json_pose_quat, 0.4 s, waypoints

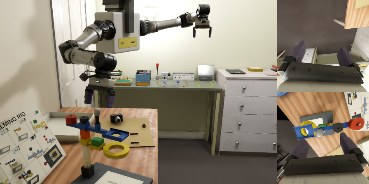R 496 -709 366, 4 -33 -94, -98 -17 2, 94. L 522 280 592, 4 -7 -100, -97 -25 -2, 94. Base. Camera 1199 -1383 691, -57 77 -28, 81 59 0
{"right": {"position": [0.496, -0.709, 0.366], "rotation": [0.115, 0.756, -0.633, 0.120], "gripper": 0.094}, "left": {"position": [0.522, 0.280, 0.592], "rotation": [0.014, 0.790, -0.612, 0.037], "gripper": 0.094}, "base": [0.000, 0.000, 0.000]}

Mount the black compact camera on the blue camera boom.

{"right": {"position": [0.410, -0.594, 0.342], "rotation": [0.100, 0.798, -0.578, 0.136]}}
